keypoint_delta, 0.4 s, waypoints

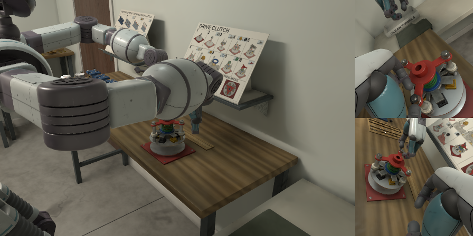R 61 494 960, 1 100 -1, 2 1 100, 15, tips 24 33 133, 26 84 135, 9 55 92. L -44 553 1232, 0 100 0, -60 -1 80, 19, tips 24 -30 133, 25 -84 135, 9 -54 90. Base. Camera 702, 0 42 91, 100 0 0

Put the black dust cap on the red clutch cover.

R500500500500500495500500504t500500500i500500499m500500500 L499490500503500496497500504t500497500i500500500m499500502 B500500500
